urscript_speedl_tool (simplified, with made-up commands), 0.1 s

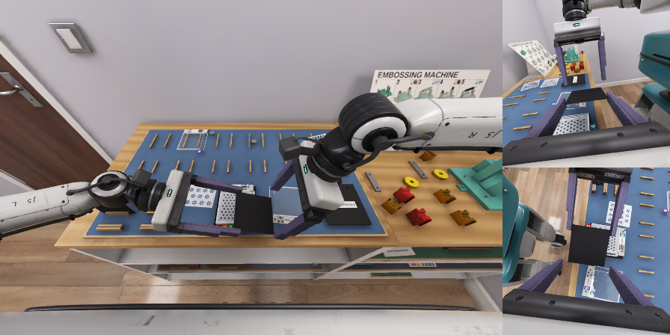R 65 373 183, -34 94 0, 1 0 100, 114. L -37 379 184, 94 34 -1, 0 -1 -100, 99. Base. Head 0 50. Camera 1354, 0 77 64, 100 0 0

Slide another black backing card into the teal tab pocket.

right: speedl(in_tool([-0.001, 0.000, 0.042, 0.00, 0.00, 0.00]), a=5)
right: rq_move(28)
left: speedl(in_tool([0.001, 0.001, 0.003, 0.00, 0.00, 0.00]), a=5)
left: rq_move(67)
set_base([0.000, 0.000, 0.00])
set_head([0.00, 0.00])
